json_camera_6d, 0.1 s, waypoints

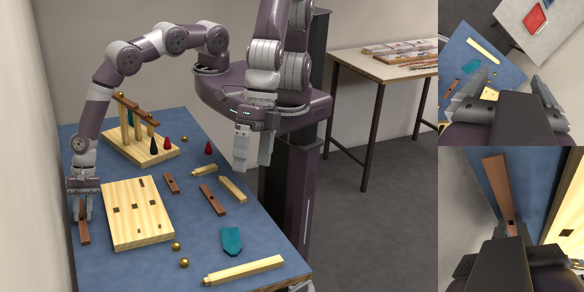R -412 211 1336, -6 99 13, 92 1 39, 24. L 70 36 941, -10 98 17, -55 9 -83, 94. Base. Camera 845, -1 -88 -48
{"right": {"position": [-0.412, 0.211, 1.336], "rotation": [-0.387, -0.148, 0.910, 0.920, 0.007, 0.392], "gripper": 0.024}, "left": {"position": [0.070, 0.036, 0.941], "rotation": [0.826, 0.182, -0.533, -0.554, 0.089, -0.828], "gripper": 0.094}, "base": [0.000, 0.000, 0.000]}

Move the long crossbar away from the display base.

{"right": {"position": [-0.412, 0.211, 1.335], "rotation": [-0.380, -0.155, 0.912, 0.922, 0.015, 0.387], "gripper": 0.000}, "left": {"position": [0.071, 0.036, 0.941], "rotation": [0.826, 0.180, -0.534, -0.555, 0.095, -0.826], "gripper": 0.094}, "base": [0.000, 0.000, 0.000]}
